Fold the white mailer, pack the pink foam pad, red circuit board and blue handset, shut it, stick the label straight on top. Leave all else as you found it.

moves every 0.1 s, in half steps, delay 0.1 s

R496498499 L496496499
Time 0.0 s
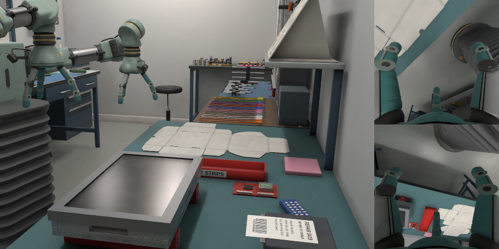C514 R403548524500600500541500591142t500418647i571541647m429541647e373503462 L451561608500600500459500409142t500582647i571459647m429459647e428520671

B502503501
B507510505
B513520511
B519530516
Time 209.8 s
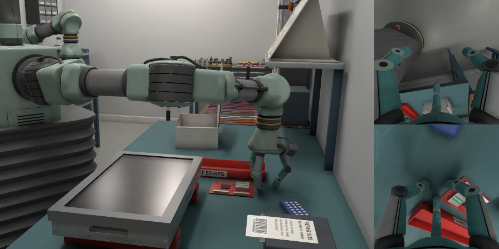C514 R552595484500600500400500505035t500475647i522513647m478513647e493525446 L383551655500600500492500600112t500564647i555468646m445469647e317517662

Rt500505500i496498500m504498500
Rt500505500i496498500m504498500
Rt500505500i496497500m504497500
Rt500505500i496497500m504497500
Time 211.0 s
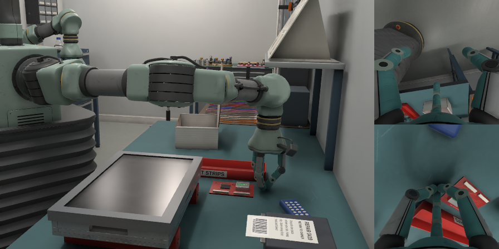C514 R552595484500600500400500505001t500493647i508505647m492505647e493525446 L383551655500600500492500600112t500564647i555468646m445469647e317517662

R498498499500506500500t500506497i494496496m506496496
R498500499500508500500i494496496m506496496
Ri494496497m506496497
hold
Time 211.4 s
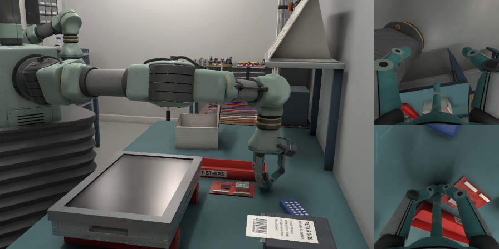C514 R552595484500600500400500508000t500494647i507505647m493505647e493525447 L383551655500600500492500600112t500564647i555468646m445469647e317517662

R498496499
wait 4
Rm505497497
Rt500505498i495497497
hold
hold
R501472498t500501498i498498498m502498498
R501446498t500487500i509505500m491505500
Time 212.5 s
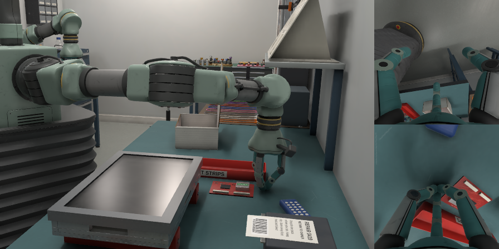C514 R552595484500600500400500509000t500494647i507505647m493505647e493525447 L383551655500600500492500600112t500564647i555468646m445469647e317517662

R496428501t500475501i522512500m478512500
R483430501500502500500t500476500i525514500m475514500
R460448501500508500500t500480499
R442470500500512500500
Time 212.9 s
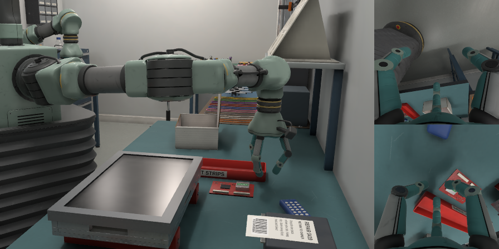C514 R551583484500600500400500510045t500470647i527516647m473516647e492522446 L383551655500600500492500600112t500564647i555468646m445469647e317517662

R429486501500514500500i503502500m497502500
R433494502500514500500m499500500
R456496502
R479496500
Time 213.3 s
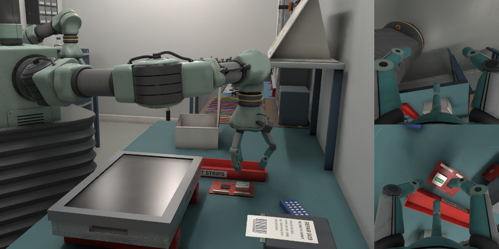C514 R539580484501600500402501519059t500462647i532519647m468519647e487523437 L383551655500600500492500600112t500564647i555468646m445469647e317517662

hold
R498498499
hold
hold
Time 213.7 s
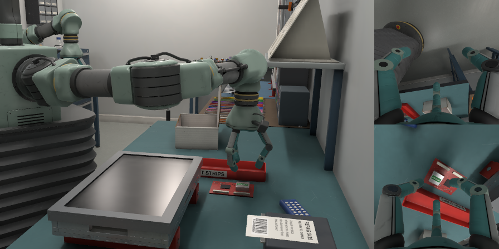C514 R538580484500600500402500519059t500462647i532519647m467519647e486524436 L383551655500600500492500600112t500564647i555468646m445469647e317517662

hold
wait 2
R498538499
R498574499
R496580499
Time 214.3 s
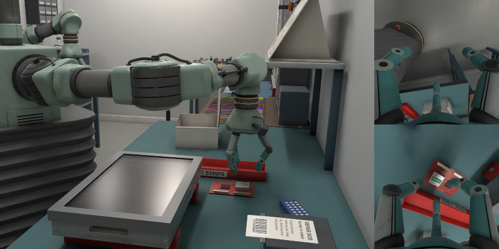C514 R538585484500600500402500519059t500462647i532519647m467519647e486524436 L383551655500600500492500600112t500564647i555468646m445469647e317517662

R498556499e503506505
R498526499
R498506499
hold
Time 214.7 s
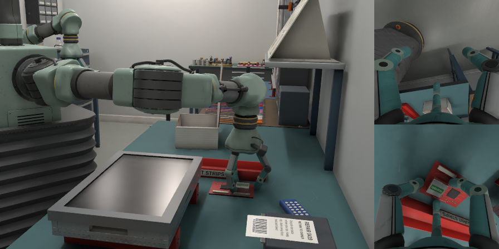C514 R538595484500600500402500519059t500462647i532519647m467519647e487526437 L383551655500600500492500600112t500564647i555468646m445469647e317517662

Ri501500500
hold
Rt500505500i496497500m505497500
hold
Rt500505500i496497500m501500500
Rt500505500i499500500
